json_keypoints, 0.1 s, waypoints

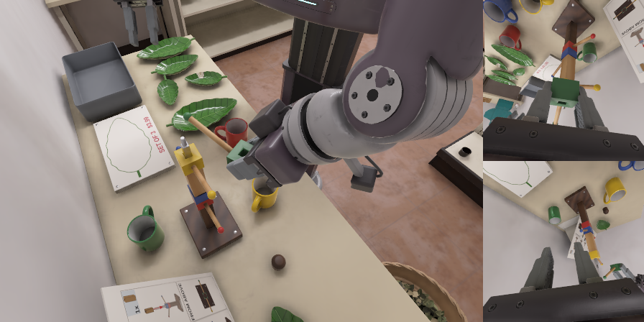R 367 -205 368, 50 50 -71, -70 72 1, 35. L 479 192 383, 8 -59 -80, 99 12 1, 37. Base. Camera 644 333 694, -42 -38 -82, -65 76 -2
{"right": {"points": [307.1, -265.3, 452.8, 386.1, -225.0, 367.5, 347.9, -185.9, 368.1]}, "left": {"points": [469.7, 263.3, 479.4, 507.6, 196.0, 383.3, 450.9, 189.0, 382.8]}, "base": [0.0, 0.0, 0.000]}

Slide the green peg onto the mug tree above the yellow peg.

{"right": {"points": [307.0, -264.7, 452.9, 385.9, -224.2, 367.6, 347.7, -185.2, 368.3]}, "left": {"points": [499.7, 227.7, 501.5, 520.3, 154.5, 405.7, 473.2, 157.0, 405.2]}, "base": [0.5, -0.6, 0.001]}
